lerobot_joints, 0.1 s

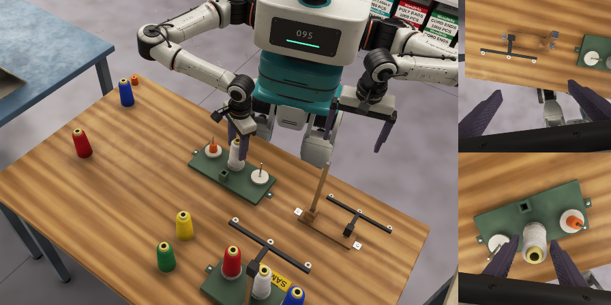R joints 89 38 -98 119 -95 83 -54, 372 -124 104, 0 0 -100, -71 -71 0, 60. L joints 111 49 -89 113 109 -100 66, 392 202 286, 0 0 -100, 0 -100 0, 128. Torso joints 344. Base. Camera 1241 91 1144, -62 -17 -76, -30 95 3
{"right_j1.pos": 88.8, "right_j2.pos": 37.7, "right_j3.pos": -97.8, "right_j4.pos": 118.7, "right_j5.pos": -95.0, "right_j6.pos": 82.9, "right_j7.pos": -53.6, "right_grip.pos": 47, "left_j1.pos": 111.0, "left_j2.pos": 49.2, "left_j3.pos": -89.0, "left_j4.pos": 113.1, "left_j5.pos": 109.4, "left_j6.pos": -99.9, "left_j7.pos": 65.8, "left_grip.pos": 100, "t1.pos": 343.8, "forward.pos": 0.0, "left.pos": 0.0, "turn_left.pos": 0.0}

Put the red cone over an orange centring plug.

{"right_j1.pos": 90.3, "right_j2.pos": 37.9, "right_j3.pos": -96.5, "right_j4.pos": 119.2, "right_j5.pos": -93.0, "right_j6.pos": 84.3, "right_j7.pos": -53.5, "right_grip.pos": 47, "left_j1.pos": 111.0, "left_j2.pos": 49.3, "left_j3.pos": -89.0, "left_j4.pos": 113.1, "left_j5.pos": 109.4, "left_j6.pos": -99.8, "left_j7.pos": 65.8, "left_grip.pos": 100, "t1.pos": 343.9, "forward.pos": 0.0, "left.pos": 0.0, "turn_left.pos": 0.0}
